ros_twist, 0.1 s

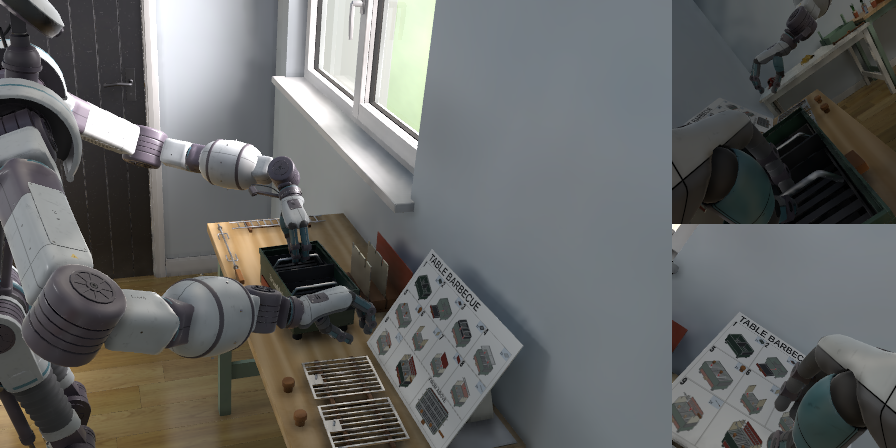R 645 -459 186, 61 -2 -79, 79 -3 61, 24, tips 22 36 153, 30 80 155, 6 81 155. L 677 -10 132, 3 -31 -95, 3 95 -31, 1, tips 22 -47 153, 29 -69 154, 6 -69 154. Base. Camera 43 -1601 1053, 38 82 -43, 92 -39 7

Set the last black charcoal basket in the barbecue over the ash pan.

right_twist: {linear: {x: 0.000, y: 0.000, z: 0.000}, angular: {x: 0.00, y: 0.00, z: 0.00}}
right_gripper: {position: 0.024}
right_thumb: {thumb_x: 0.000, thumb_y: 0.000, thumb_z: 0.000}
right_index: {index_x: 0.000, index_y: 0.000, index_z: 0.000}
right_middle: {middle_x: 0.000, middle_y: 0.000, middle_z: 0.000}
left_twist: {linear: {x: 0.006, y: -0.002, z: -0.022}, angular: {x: 0.00, y: 0.00, z: 0.00}}
left_gripper: {position: 0.000}
left_thumb: {thumb_x: 0.000, thumb_y: 0.000, thumb_z: 0.000}
left_index: {index_x: 0.000, index_y: 0.000, index_z: 0.000}
left_middle: {middle_x: 0.000, middle_y: 0.000, middle_z: 0.000}
cmd_vel: {linear: {x: 0.000, y: 0.000}, angular: {z: 0.00}}
